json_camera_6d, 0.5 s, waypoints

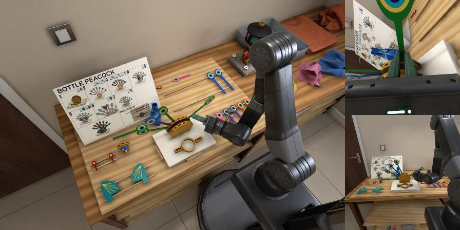R 105 7 985, -80 -35 49, 42 26 87, 9. Base. Camera 944, 2 -53 -85
{"arm": {"position": [0.105, 0.007, 0.985], "rotation": [0.433, -0.900, 0.054, 0.425, 0.256, 0.868], "gripper": 0.009}, "base": [0.000, 0.000, 0.000]}

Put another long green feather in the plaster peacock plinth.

{"arm": {"position": [0.105, 0.007, 0.985], "rotation": [0.432, -0.900, 0.055, 0.426, 0.257, 0.868], "gripper": 0.023}, "base": [0.000, 0.000, 0.000]}
